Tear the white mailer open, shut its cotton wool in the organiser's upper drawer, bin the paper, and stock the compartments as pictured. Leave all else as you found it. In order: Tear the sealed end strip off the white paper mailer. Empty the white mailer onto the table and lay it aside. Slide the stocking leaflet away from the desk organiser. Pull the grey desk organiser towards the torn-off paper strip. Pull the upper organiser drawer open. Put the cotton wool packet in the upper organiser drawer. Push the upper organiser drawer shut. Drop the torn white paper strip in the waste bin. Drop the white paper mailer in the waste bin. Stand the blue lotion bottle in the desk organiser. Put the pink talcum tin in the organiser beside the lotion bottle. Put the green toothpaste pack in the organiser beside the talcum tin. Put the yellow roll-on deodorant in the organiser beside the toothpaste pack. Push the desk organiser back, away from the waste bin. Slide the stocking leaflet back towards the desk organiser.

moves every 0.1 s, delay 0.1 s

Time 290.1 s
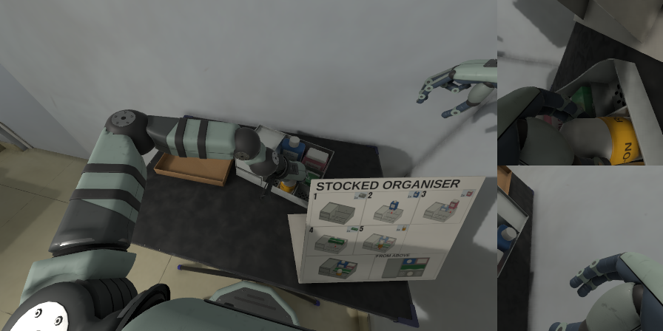C552 R599560336498597525438479576040t512513605i520566606m506565605r492534555e606524236 L535627334502592539400503497039t512488605i520436605m505435605r492465547e442564319 E513551

Lt501500500i500501500m500501500
Lt500501500i500499500m500499500
hold
Lt501500500i500499500m500499500
Li500499500m500499500
Lt500504500i500494500m500495500
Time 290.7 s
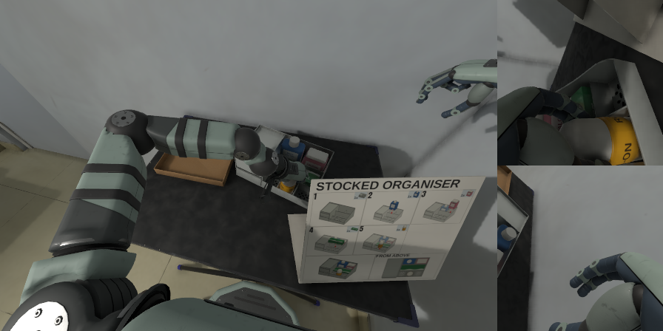C552 R599560337498597525438479576040t512513605i520566606m506565605r492534555e606524236 L534627334502592539400503497044t512490605i520434605m505433605r492465547e442564319 E513551

Lt500508500i500492500m500492500r500501504
Lt500509500i500490500m500490500
Lt501509500i500490500m500490500r500501505
Lt501509500i500489500m500489500r500501504
Lt500510499i500490499m500489500r500500504
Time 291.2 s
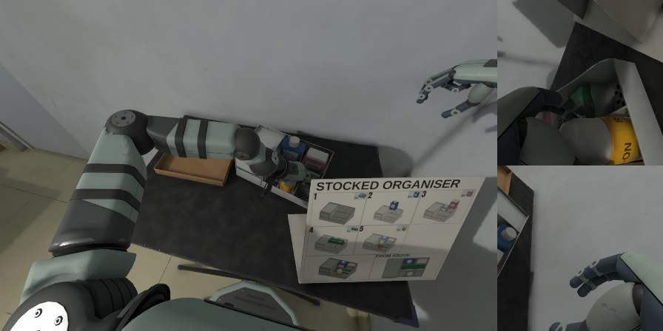C552 R599560336498597525438479576040t512513605i520566606m506565605r492534555e606524236 L534627334502592539400503497068t512501605i520421606m505421606r492466552e442564319 E513551

Lt500508499i500492499m500491500r500500502
hold
hold
hold
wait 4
L499499499501502500500
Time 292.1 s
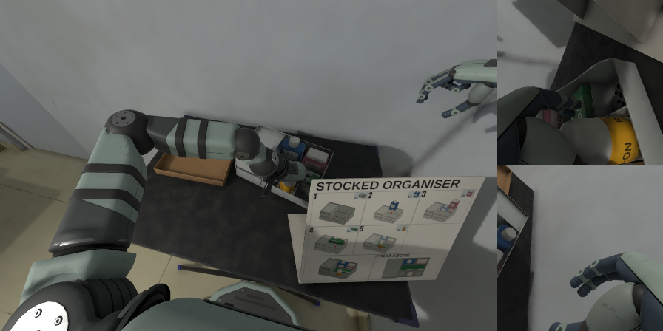C552 R599560336498597525438479576040t512513605i520566606m506565605r492534555e606524236 L534627334502592539400503497081t513510603i520411604m505410606r492466555e442564319 E513551

L498498499502507500500
L497497498503512500500
L497496497504514499500
L497496497505515499500
L497496498505516500500
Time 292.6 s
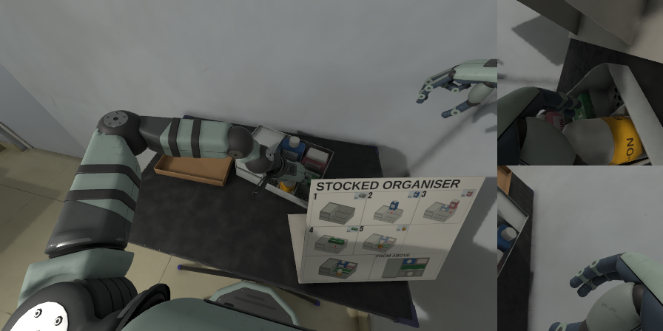C552 R599560336498597525438479576040t512513605i520566606m506565605r492534555e606524236 L534626333510590543401503515081t513510603i520411604m505410606r492466555e439564318 E513551

L497496497505517500500
L497497497504516499500
L494499492504515499500e488505498
L488504483504513500500e485509498
L484509477503511500500e483508497
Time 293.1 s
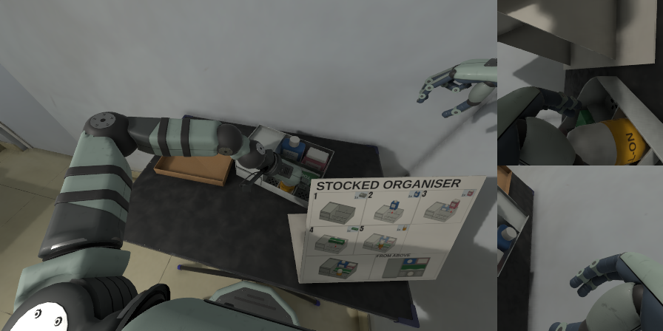C552 R599560336498597525438479576040t512513605i520566606m506565605r492534555e606524236 L532625331524586546410501544081t513510603i520411604m505410606r492466555e433564317 E513551

L483513477503510499500e483508496
L487519483502507500500e489511498
L494524493501503500500e496516500
L499526500500501500500
L501524502
